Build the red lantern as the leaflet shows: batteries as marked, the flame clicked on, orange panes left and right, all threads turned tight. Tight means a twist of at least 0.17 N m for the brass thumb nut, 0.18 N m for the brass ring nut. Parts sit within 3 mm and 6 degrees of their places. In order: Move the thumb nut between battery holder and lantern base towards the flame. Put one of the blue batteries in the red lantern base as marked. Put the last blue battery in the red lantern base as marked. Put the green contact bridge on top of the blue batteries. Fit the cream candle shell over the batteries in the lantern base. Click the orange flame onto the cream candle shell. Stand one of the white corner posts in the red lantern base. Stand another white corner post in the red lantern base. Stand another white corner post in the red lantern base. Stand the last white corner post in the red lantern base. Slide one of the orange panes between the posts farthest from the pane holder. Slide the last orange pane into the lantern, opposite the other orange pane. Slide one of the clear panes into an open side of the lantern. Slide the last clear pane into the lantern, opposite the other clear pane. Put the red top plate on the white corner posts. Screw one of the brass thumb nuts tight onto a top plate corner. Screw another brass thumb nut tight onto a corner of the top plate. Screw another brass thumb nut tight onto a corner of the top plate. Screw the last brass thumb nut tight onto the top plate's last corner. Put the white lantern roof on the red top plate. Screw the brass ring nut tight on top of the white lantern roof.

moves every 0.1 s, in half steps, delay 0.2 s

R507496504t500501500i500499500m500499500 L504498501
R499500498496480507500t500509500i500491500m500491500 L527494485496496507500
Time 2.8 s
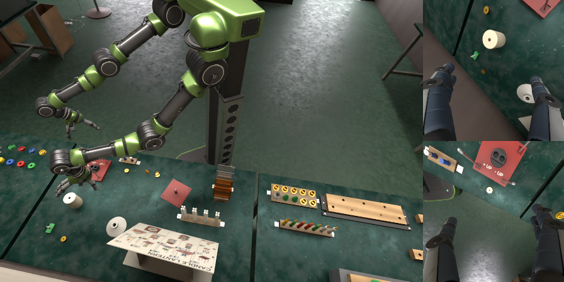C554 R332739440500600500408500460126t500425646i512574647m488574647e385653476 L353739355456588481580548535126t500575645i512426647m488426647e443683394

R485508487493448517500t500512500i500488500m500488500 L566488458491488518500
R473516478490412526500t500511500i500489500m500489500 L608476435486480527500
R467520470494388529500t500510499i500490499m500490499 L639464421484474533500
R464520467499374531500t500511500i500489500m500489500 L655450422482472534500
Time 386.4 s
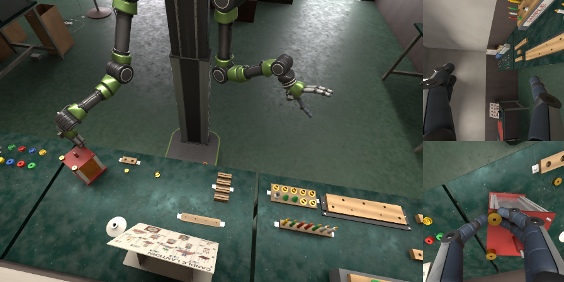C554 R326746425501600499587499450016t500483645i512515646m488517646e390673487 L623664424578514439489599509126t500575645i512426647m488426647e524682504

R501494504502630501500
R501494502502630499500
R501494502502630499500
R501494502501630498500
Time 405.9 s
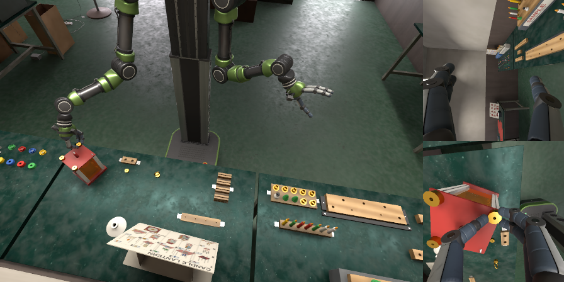C554 R326745424500600500517500599016t500483645i512516646m488516646e392678501 L623664424578514439489599509126t500575645i512426647m488426647e524682504

R504496501500358500500t500497499i500504500m500505500
R502496501499352498500t500498499
R502496501499348498500m500502500
R501496502499348496500t500498500i500502500m500501500
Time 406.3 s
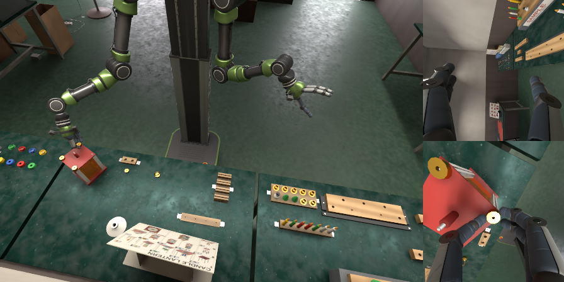C554 R327745425499600501462498592023t500479646i512519647m488520646e385674496 L623664424578514439489599509126t500575645i512426647m488426647e524682504

R503496503501348496500
R503494503501348496500m500501500
R503494503503348497500
R505494504502348499500
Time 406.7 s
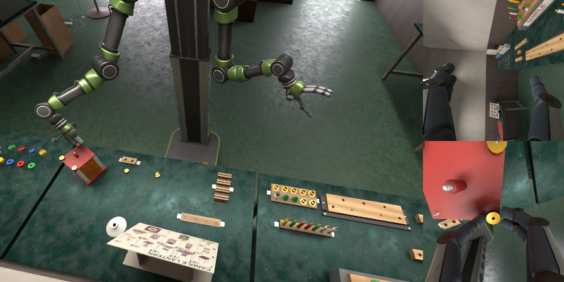C554 R326745425498600500406499535027t500477645i512522647m488522646e373666486 L623664424578514439489599509126t500575645i512426647m488426647e524682504

R505494505502348499500
R505496505502348499500
R503496505504348499500
R501496504504348501500
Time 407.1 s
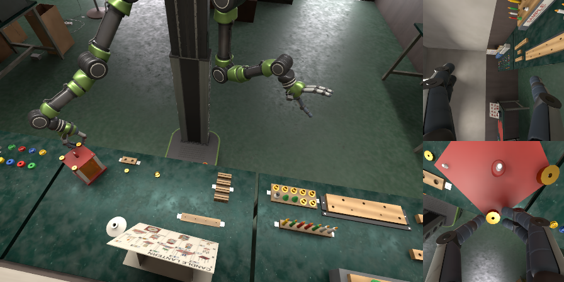C554 R326745425499600499411498455028t500477645i512522647m488522646e367656475 L623664424578514439489599509126t500575645i512426647m488426647e524682504

R501496504504348501500
R501496504503348503500
R501496504503348503500
R501498504503348503500
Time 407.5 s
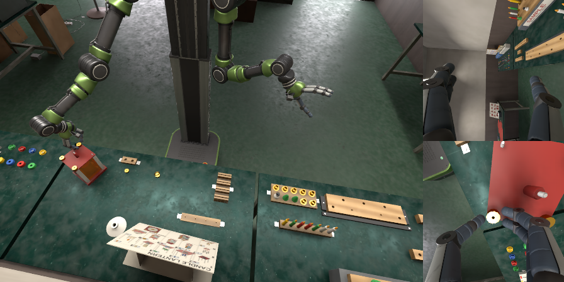C554 R326745425501600498473499404028t500477645i512522647m488522647e372656471 L623664424578514439489599509126t500575645i512426647m488426647e524682504

R499498504501348502500
R499498504501348504500
R499498502501346504500
R499500502499346504500
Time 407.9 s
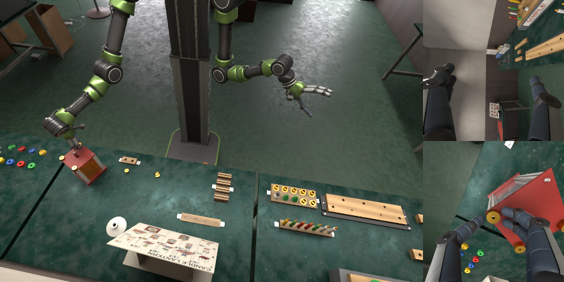C554 R326745425502600499552499414028t500477645i512522647m488522647e383666478 L623664424578514439489599509126t500575645i512426647m488426647e524682504

R499500502499348504500
R498500501497350503500
R498498499496358505500
R496496499496394505500
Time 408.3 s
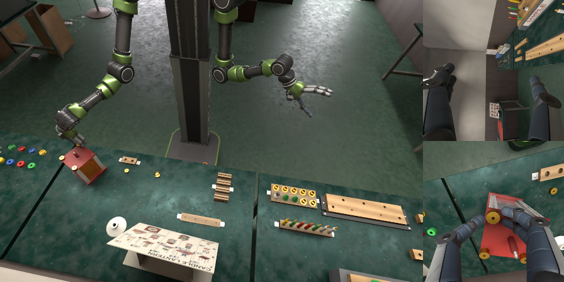C554 R327745425502600501596498471028t500477645i512522647m488522647e392675491 L623664424578514439489599509126t500575645i512426647m488426647e524682504

R496496499496438505500
hold
R499498502498490501500
hold
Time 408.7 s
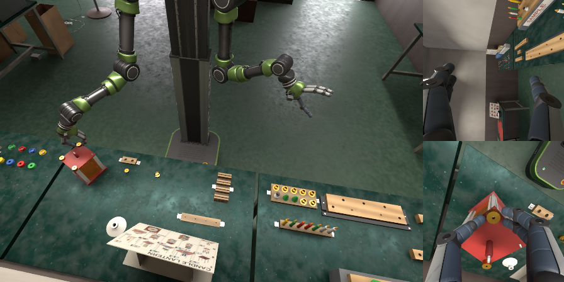C554 R326745425500600501591499542028t500477645i512522647m488522647e396678498 L623664425578514439489599509126t500575645i512426647m488426647e524682504

hold
hold
R499500502t500502500i500497500m500497500
Rt500504500i500495500m500495500
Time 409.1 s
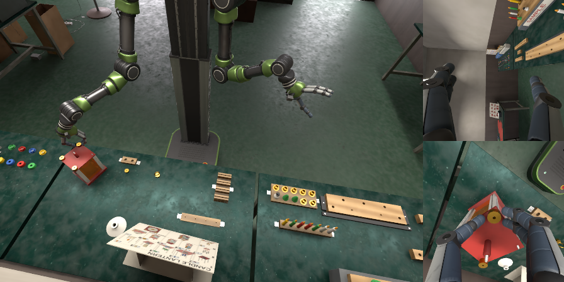C554 R326745425500600500589500546028t500477645i512522647m488522647e396678499 L623664424578514439489599509126t500575645i512426647m488426647e524682504

hold
R499500502500508500500t500504500i500495500m500495500
R499500502500540500500t500504500i500495500m500495500
R499498502500578500500t500504500i500495500m500495500
R499498502500608500500t500500501i500499500m500499500
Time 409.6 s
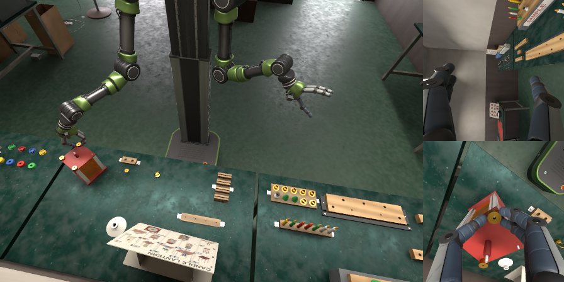C554 R326745425500600500589500546020t500480645i512518647m488518647e396678499 L623664424578514439489599509126t500575645i512426647m488426647e524682504

R499498504500624500500t500503499i500498499m500497499
R499498504499630502500t500507497i500496498m500495498
R499498504499634502500t500509496i500495497m500494497
R499498504501634502500i500495498
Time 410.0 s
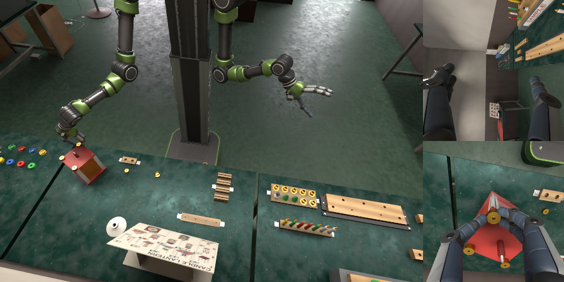C554 R326745425501600500600499508018t500481646i512516647m488516647e394676494 L623664425578514439489599509126t500575645i512426647m488426647e524682504

R499496504502634501500t500509497i500494498m500493498
R501496504502632501500
R501496504502632501500
R501496504502632501500
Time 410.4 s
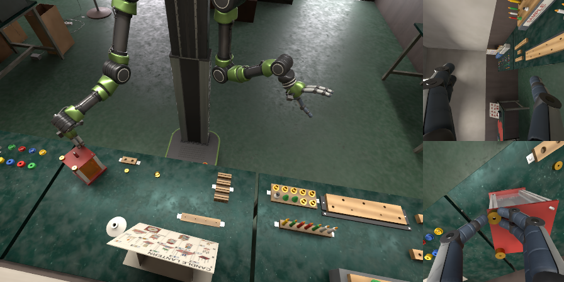C554 R326746425501600499580499440016t500482645i512515646m488516646e387670483 L623664424578514439489599509126t500575645i512426647m488426647e524682504

R501496504502632499500
R503496505501632498500
R503496505501632498500
R503496503501632498500
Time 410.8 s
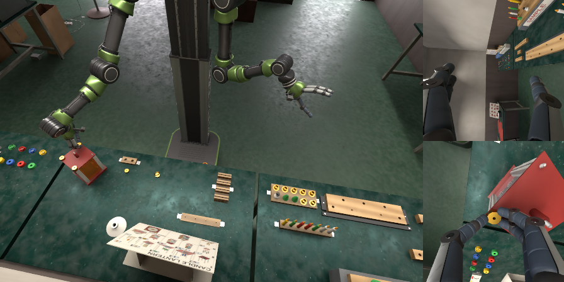C554 R326746425499600499520499402016t500482645i512515646m488516647e378661474 L623664424578514439489599509126t500575645i512426647m488426647e524682504

R503496503501634498500
R503496503501634498500
R504496501501634498500
R502496501499632498500
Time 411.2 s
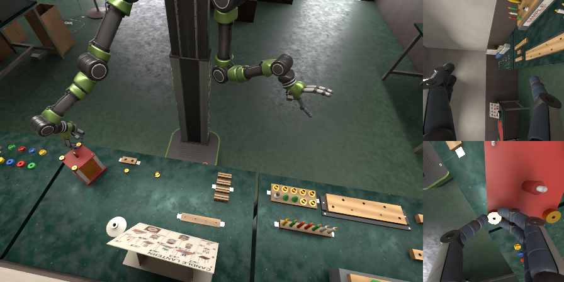C554 R327746425499600500443499418016t500483645i512515646m488516647e369654470 L623664424578514439489599509126t500575645i512426647m488426647e524682504

R502496501499632498500
R502496501498634499500
R502496501498634499500
R502496501496634499500
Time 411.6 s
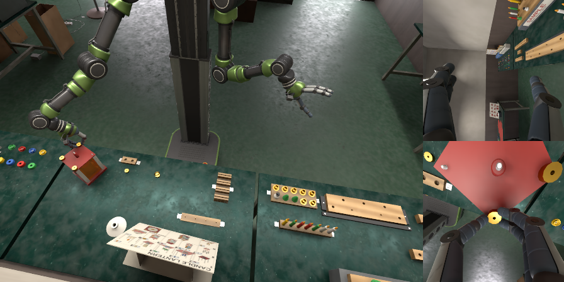C554 R327746425499600501403500476016t500483645i512515646m488516647e368657476 L623664424578514439489599509126t500575645i512426647m488426647e524682504

R502496501496634499500
R500496500496634501500
R500496500498634501500
R500496500498634501500
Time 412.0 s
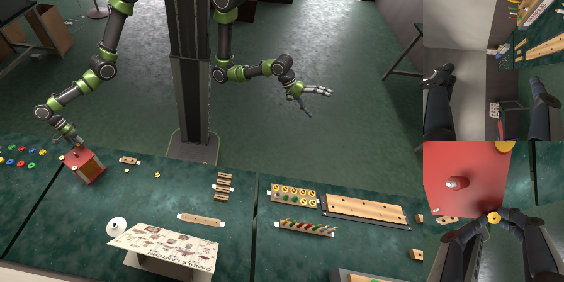C554 R327746425500600501411499546016t500483645i512515646m488515647e374667487 L623664424578514439489599509126t500575645i512426647m488426647e524682504

R500496500498634501500
R500496500497634503500
R498496501495626503500
R500496500495594505500
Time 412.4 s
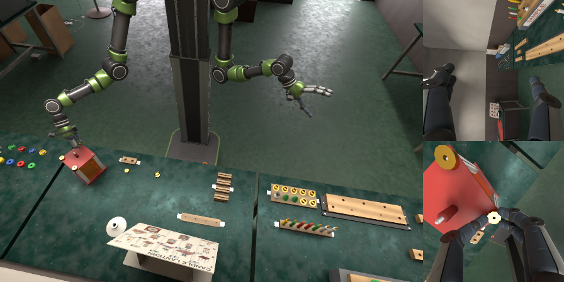C554 R327746425501600502456498590016t500482645i512515646m488515647e384674496 L623664424578514439489599509126t500575645i512426647m488426647e524682504

R500496500
hold
hold
hold
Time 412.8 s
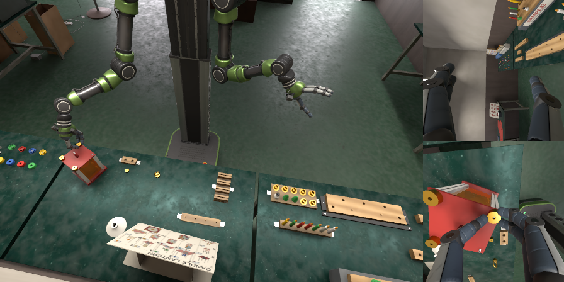C554 R327746425501600501516499599015t500482645i512515646m488515647e392677500 L623664424578514439489599509126t500575645i512426647m488426647e524682504

hold
Rt500506498i500496499m500495498
R501496502500492500500t500502499i500498499m500498499
R501496502500454500500t500499500i500501500m500501500
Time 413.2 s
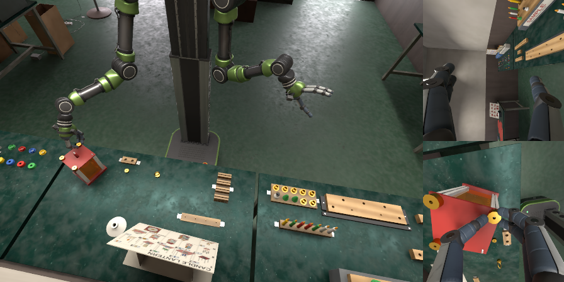C554 R326746425500600500522500598015t500482645i512515646m488515647e392678501 L623664424578514439489599509126t500575645i512426647m488426647e524682504

R501496502500410500500t500498500i500502500m500502500
R501496502500376500500t500497500i500503500m500504500
R501496502498358499500t500496500i500504500m500505500
R501496502499350498500t500496500
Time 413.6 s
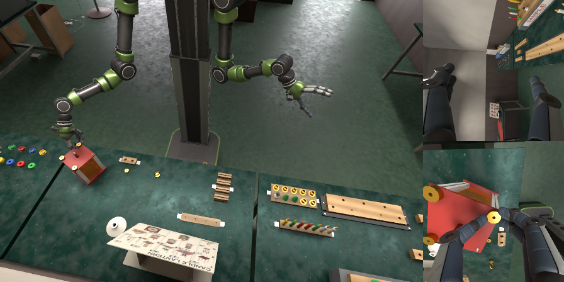C554 R327745425500600501503499600019t500481645i512517647m488516647e390677500 L623664424578514439489599509126t500575645i512426647m488426647e524682504

R499496502499348498500t500498500i500504500m500504500
R499494502499346498500
R501496502499346498500
R503494503501348498500
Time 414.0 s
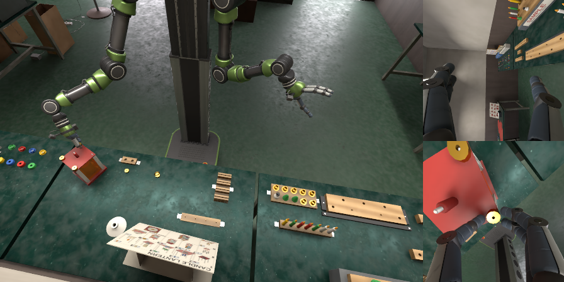C554 R327745425499600501431499573027t500476645i512521647m488521647e380671492 L623664424578514439489599509126t500575645i512426647m488426647e524682504

R503496503503348497500
R503494503502348499500
R503494505502346499500
R503494505502346499500
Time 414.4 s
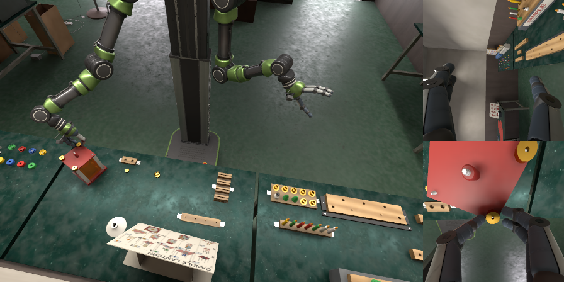C554 R326745425498600499400498498029t500476645i512522647m488522647e370661481 L623664424578514439489599509126t500575645i512426647m488426647e524682504

R501496504504346499500
R501496502504348501500
R501496502503346503500
R501498504501346502500
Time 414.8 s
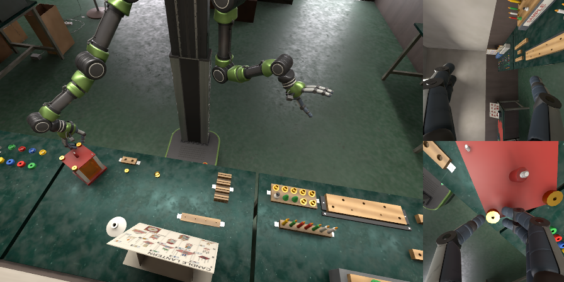C554 R326745425500600498434499425029t500476645i512522647m488523647e368654471 L623664424578514439489599509126t500575645i512426647m488426647e524682504

R499498504501346502500
R499498504499348502500
R499498502499346504500
R499498502498346501500
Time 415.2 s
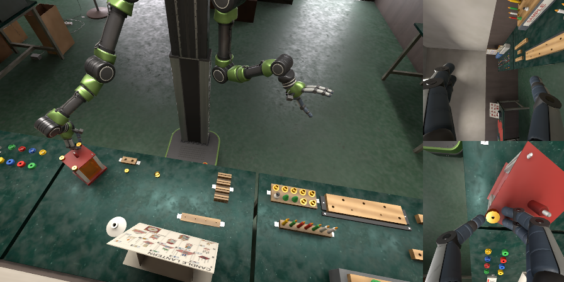C554 R326745425501600498511498401029t500476645i512522647m488523647e377661473 L623664424578514439489599509126t500575645i512426647m488426647e524682504

R499498502498346501500
R499500502498346501500
R499500502498348501500
R499500502498350501500
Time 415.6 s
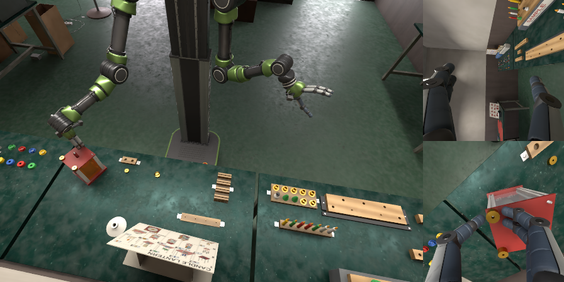C554 R326745425504600498581496441029t500476645i512522647m488523647e387671484 L623664424578514439489599509126t500575645i512426647m488426647e524682504

R498498499498356501500
R496498499496392501500
R494496498495436503500
hold
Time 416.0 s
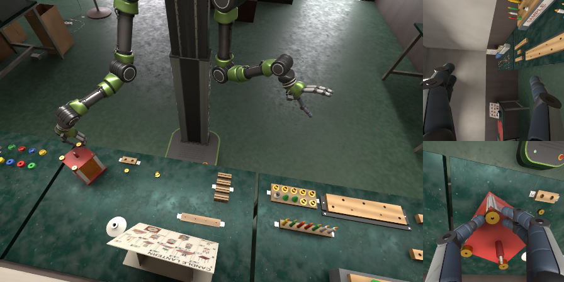C554 R327746425506600502599494509029t500476645i512522647m488523647e393676494 L623664424578514439489599509126t500575645i512426647m488426647e524682504

R501498496
hold
hold
hold
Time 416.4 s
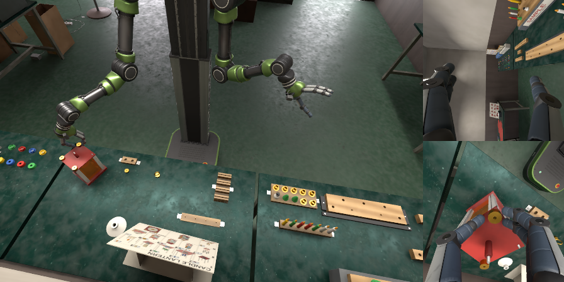C554 R326745424504600502589495545029t500476645i512522647m488523647e394677497 L623664425578514439489599509126t500575645i512426647m488426647e524682504

hold
hold
hold
Rt500503500i500496500m500496500
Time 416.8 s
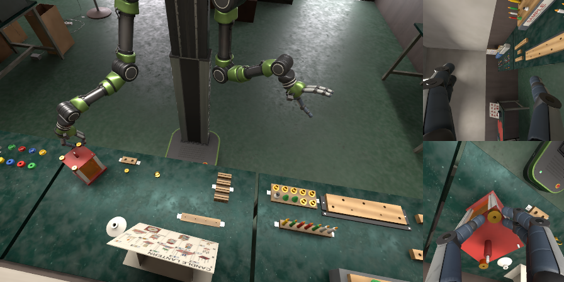C554 R326746424504600502589495545029t500476645i512522647m488523647e394677497 L623664424578514439489599509126t500575645i512426647m488426647e524682504

Rt500504500i500495500m500495500
R499500502t500504500i500495500m500495500
Rt500504500i500495500m500495500
R499500504t500504500i500499500m500495500
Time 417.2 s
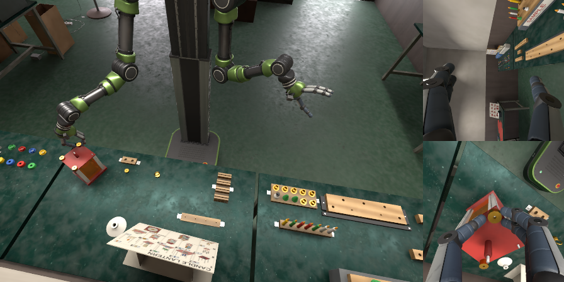C554 R326746424504600502589495545023t500479645i512519647m488519647e394677497 L623664424578514439489599509126t500575645i512426647m488426647e524682504

Rt500504500m500495500
R499500502500502500500t500502500m500500499
R499500502500506500500t500511495i500488496m500490496
R499500502500522500500t500522489i500479492m500481492
R499500504500540500500t500523488i500479491m500479491
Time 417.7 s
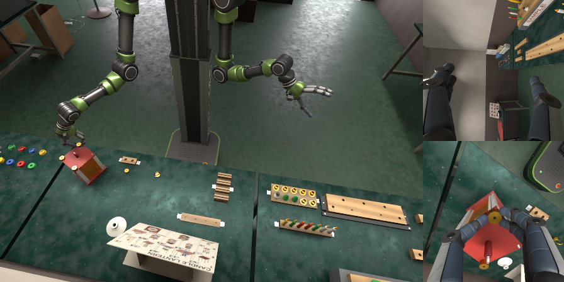C554 R326746424504600502589495545018t500483646i512518647m488517647e394677497 L623664424578514439489599509126t500575645i512426647m488426647e524682504

R501498504500556500500
R501498504500564500500t500522489i500479491m500480491
R501498504500570500500
R501498504500572500500t500525487i500478490m500479490
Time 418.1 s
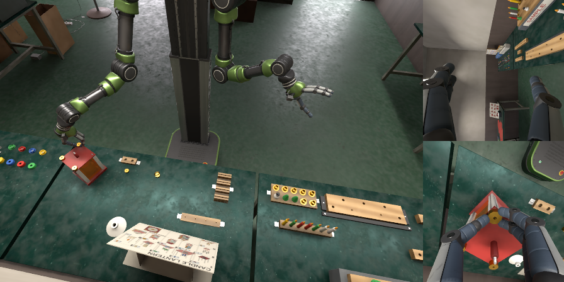C554 R326746424505600501595495529013t500485644i512516646m488515646e393677496 L623664424578514439489599509126t500575645i512426647m488426647e524682504

R501498504502572501500t500527485i500475489m500477489
R501498504502570501500t500529483i500474487m500475488
R501498504502570501500
R501498504500568500500
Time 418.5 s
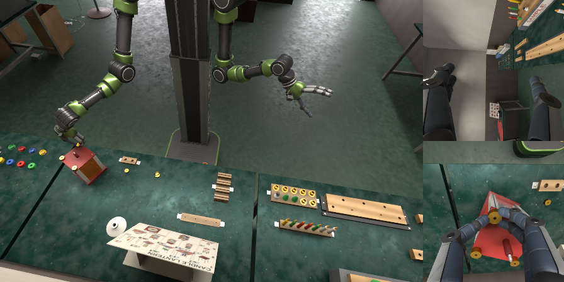C554 R326746425505600499599495487013t500485644i512516646m488514646e392675492 L623664424578514439489599509126t500575645i512426647m488426647e524682504

R501496504500550500500
R501496504500530500500
hold
hold
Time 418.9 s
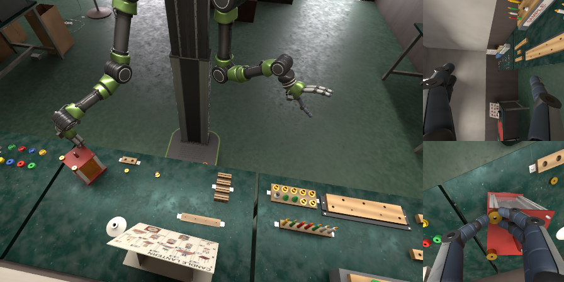C554 R326746425505600497589495456012t500485644i512516646m488514646e389673487 L623664424578514439489599509126t500575645i512426647m488426647e524682504

hold
hold
R501498502500518500500
R503496505500534500500
R503496505500548500500
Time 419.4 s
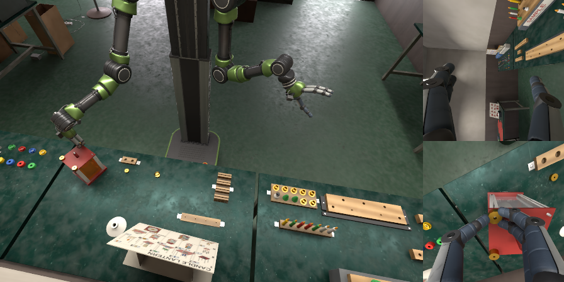C554 R326746425505600498588495453012t500485644i512516646m488514646e389672487 L623664424578514439489599509126t500575645i512426647m488426647e524682504

R503496505500550500500
R501496502500538500500
hold
hold
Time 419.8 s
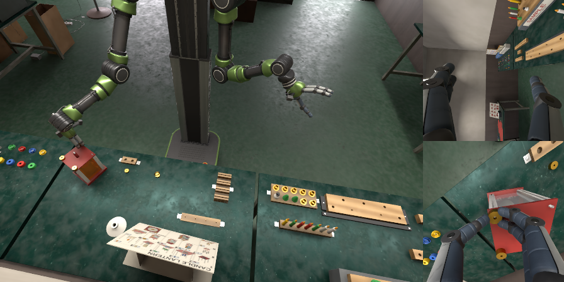C554 R326746425504600496577494436012t500485644i512516646m488514646e387671484 L623664424578514439489599509126t500575645i512426647m488426647e524682504

hold
hold
hold
hold
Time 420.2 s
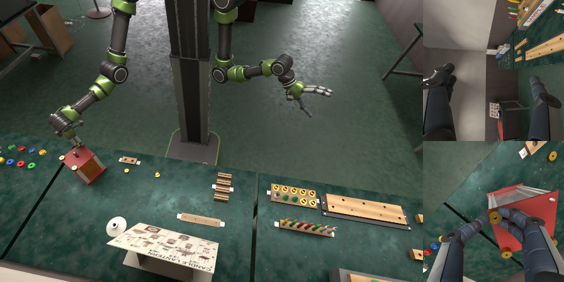C554 R326746425504600496571494430012t500485644i512516646m488514646e386670483 L623664424578514439489599509126t500575645i512426647m488426647e524682504

hold
hold
R501494502
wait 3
R501494502499504502500t500515493i500486494m500487495
Rt500500499i500499500m500499500
Rt500498500i500501500m500501500
Rt500498500i500503500m500502500
R499498502500500500500t500497500i500503499m500503499
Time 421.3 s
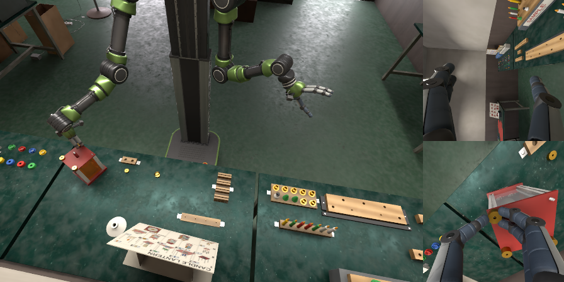C554 R326746425504600496570495429014t500484644i512516646m488514646e386670483 L623664424578514439489599509126t500575645i512426647m488426647e524682504

R501496502t500495500i500505499m500506499
R501482502t500494501i500505500m500507500
R508466502500498500500t500496501i500503500
R529454506500484500500m500503500
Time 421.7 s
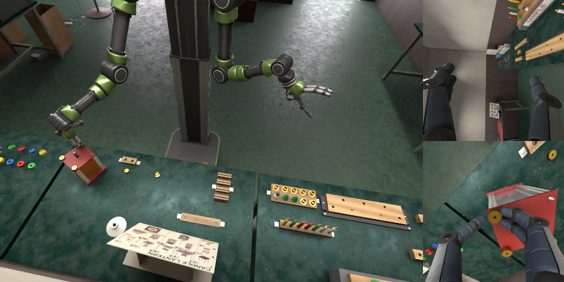C554 R326745425503600496570495429024t500479644i512521646m488519646e386670483 L623664424578514439489599509126t500575645i512426647m488426647e524682504

R561452511501466502500m500501500
R607476512501438504500
R643504508501412504500
R664532495501392504500
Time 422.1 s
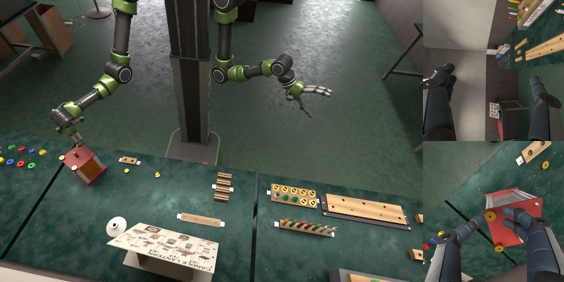C554 R331739426503600497577495436030t500476645i512523646m488523646e390673487 L623664424578514439489599509126t500575645i512426647m488426647e524682504

R669550477501382504500
R663564455501378504500
R652578435499380504500
R633596421499386504500
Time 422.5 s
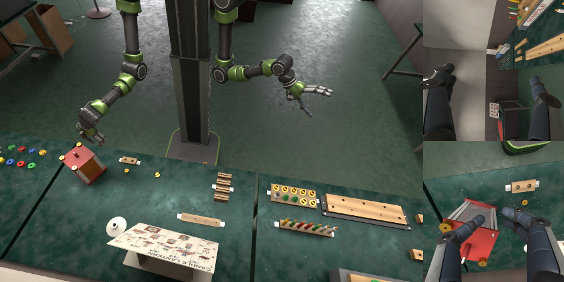C554 R356743424502600499599498488030t500476645i512523646m488523646e404680501 L623664425578514439489599509126t500575645i512426647m488426647e524682504

R615612418499398502500
R590628426500420500500
R567636440498444499500
R541624460498468499500
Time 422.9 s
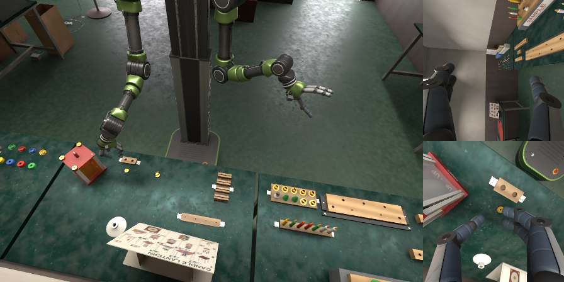C554 R376759412500600501588500547030t500476645i512523646m488523646e409681503 L623664424578514439489599509126t500575645i512426647m488426647e524682504

R523602477
R510564493
R504534499
hold
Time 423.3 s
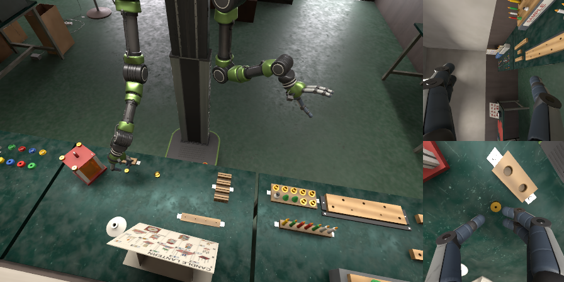C554 R383778406499600501578500562030t500476645i512523646m488523646e409677490 L623664424578514439489599509126t500575645i512426647m488426647e524682504

R501502502498498499500
hold
hold
hold
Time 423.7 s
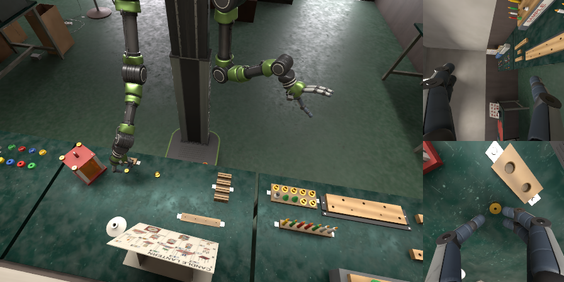C554 R383780405499600500578500563030t500476645i512523646m488523646e408676487 L623664425578514439489599509126t500575645i512426647m488426647e524682504

hold
hold
R498500501
hold
R498500501
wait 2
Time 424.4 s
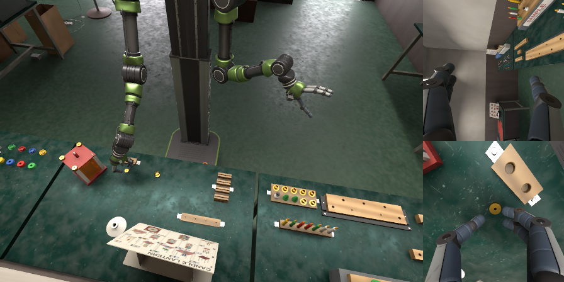C554 R383780406500600500577500563030t500476645i512523646m488523646e408676487 L623664424578514439489599509126t500575645i512426647m488426647e524682504

R496504505500512500500
R495510509501524498500
R495516511501530498500
R495522509500528500500
R496526507500518500500
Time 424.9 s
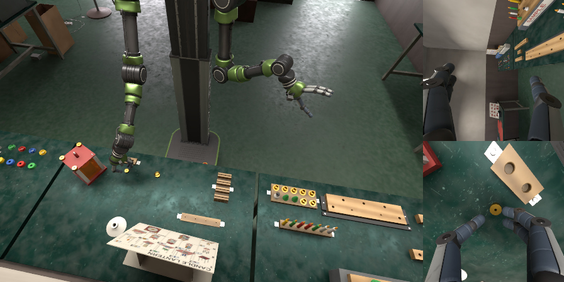C554 R383781406500600500580500559030t500476645i512523646m488523646e408676486 L623664424578514439489599509126t500575645i512426647m488426647e524682504

R498526506
R499524504
R501522504
hold
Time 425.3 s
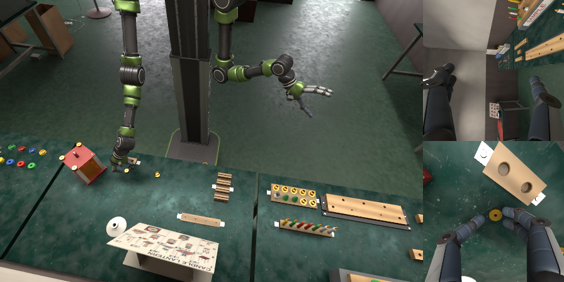C554 R382785407500600500587500549030t500476645i512523646m488523646e407673480 L623664424578514439489599509126t500575645i512426647m488426647e524682504

hold
hold
hold
Rt500504499i500497499m500497499
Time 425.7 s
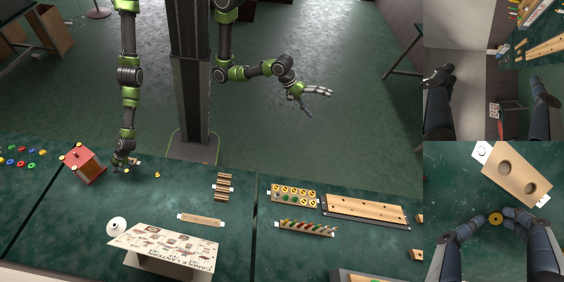C554 R382788407500600500587500549029t500477645i512523646m488523646e407670475 L623664424578514439489599509126t500575645i512426647m488426647e524682504

Rt500509497i500493498m500493498
Rt500511497i500492498m500492498
R499498502t500508498
Rt500503500i500497500m500497500
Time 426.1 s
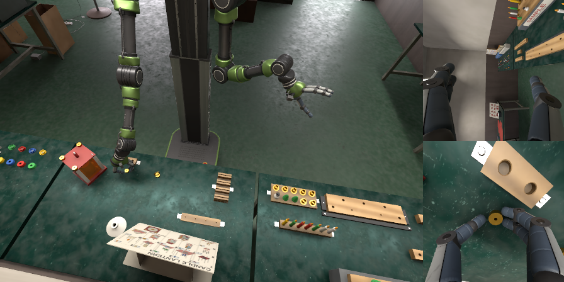C554 R382788407500600500587500549024t500479644i512521645m488521645e407670475 L623664424578514439489599509126t500575645i512426647m488426647e524682504

Ri500497500m500496500
R499494502t500503500i500496500
R499484502t500504499
R498468501t500505499i500496499m500495499
